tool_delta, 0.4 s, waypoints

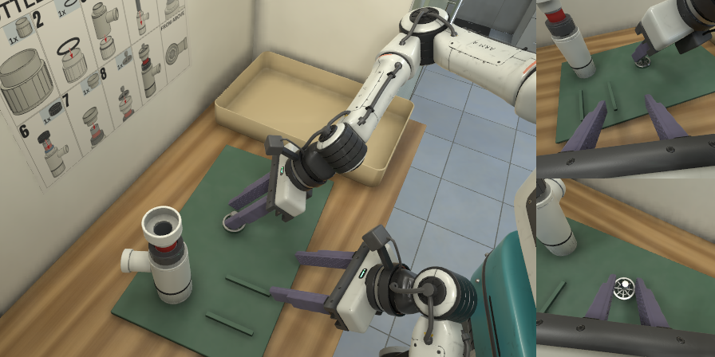R -16 664 487, -63 78 6, 9 0 100, 36. L 84 645 348, -64 64 42, 55 0 84, 70. Base. Camera 711, 5 75 66, 100 -7 0

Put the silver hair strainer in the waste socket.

R500499500500500500464 L500500500 B500500500
